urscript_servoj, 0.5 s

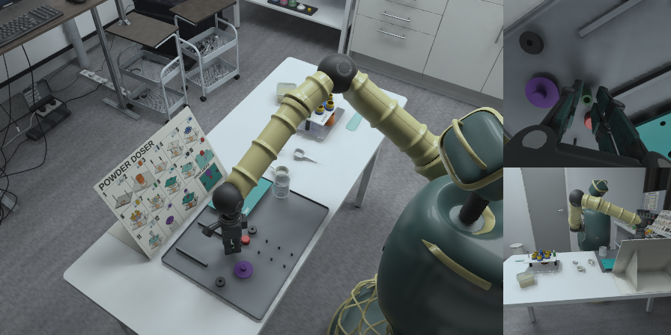R joints 122 0 67 97 -58 -66 37, 602 254 45, 0 1 -100, 72 -70 0, 25. Torso joints 385. Base. Camera 160 798 1185, 37 -55 -75, -84 -55 -1
servoj([2.1360, 0.0016, 1.1620, 1.6925, -1.0081, -1.1566, 0.6520])
rq_move(199)
set_torso([0.385])
set_base([0.000, 0.000, 0.0000])

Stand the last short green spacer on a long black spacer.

servoj([2.1267, 0.0015, 1.1617, 1.6947, -1.0174, -1.1532, 0.6581])
rq_move(235)
set_base([0.000, 0.000, 0.0002])
